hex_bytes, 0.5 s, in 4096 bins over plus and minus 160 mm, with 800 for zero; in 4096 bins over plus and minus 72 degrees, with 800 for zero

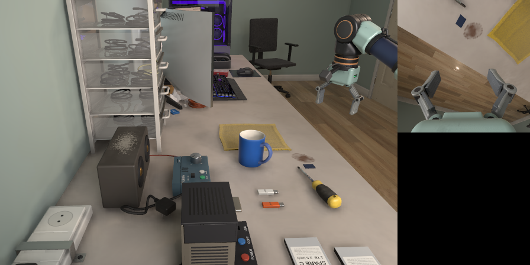R 415 306 872, 1 100 8, -64 -5 77, 96. Base. Camera 477, 0 40 91, 100 0 0

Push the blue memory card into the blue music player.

8107EF91A800800800000800800800
